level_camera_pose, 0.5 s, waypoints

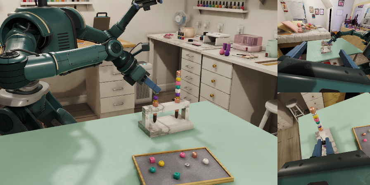R 59 310 966, 71 67 21, 29 0 -96, 13. L 51 48 1511, 16 10 -98, -97 22 -14, 110. Base. Camera 470, 0 32 95, 100 0 0
R515578491571567521529500404013 L513512628516510402403522486110 B500500500

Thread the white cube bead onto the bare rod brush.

R515580491571567521529500404009
